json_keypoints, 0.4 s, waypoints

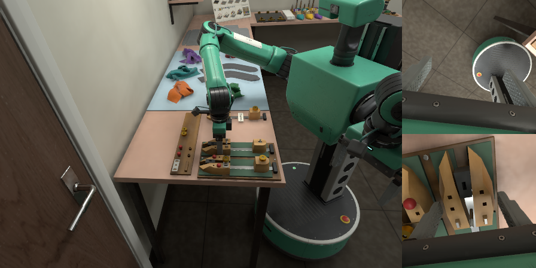R 532 -46 865, 0 1 -100, -46 -89 0, 84. L 398 399 1058, 0 0 -100, 0 -100 0, 110. Base. Camera 828 599 1492, -25 -74 -63, -93 37 -7
{"right": {"points": [532.7, -46.9, 984.7, 556.1, 0.0, 864.8, 508.2, -92.6, 864.6]}, "left": {"points": [398.7, 399.3, 1178.1, 398.5, 334.3, 1058.1, 398.4, 464.3, 1058.1]}, "base": [0.0, 0.0, 0.000]}

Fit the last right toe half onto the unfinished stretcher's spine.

{"right": {"points": [532.4, -46.7, 984.9, 555.3, -1.5, 865.0, 509.0, -91.0, 864.7]}, "left": {"points": [398.6, 399.2, 1178.1, 398.5, 334.3, 1058.0, 398.4, 464.3, 1058.2]}, "base": [0.0, 0.1, 0.000]}
